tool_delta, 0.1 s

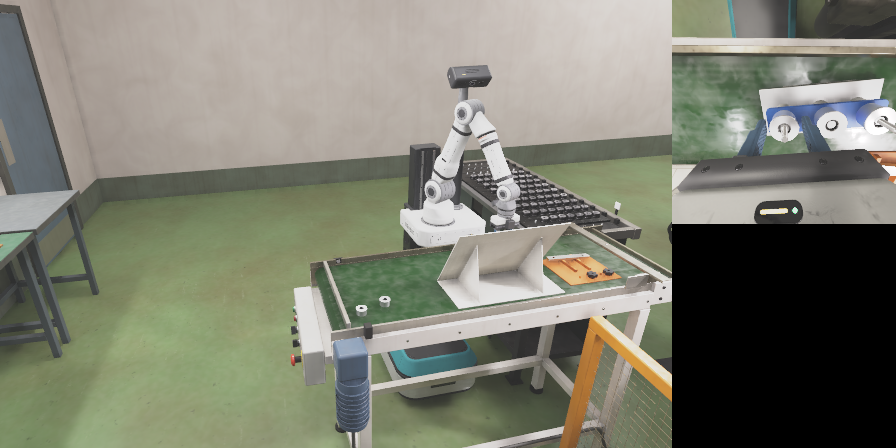R 679 869 1708, 0 100 0, 96 0 29, 51. Base. Camera 932, -1 41 91, 100 3 0

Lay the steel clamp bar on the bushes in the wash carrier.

R500500498500500500500 B500500500
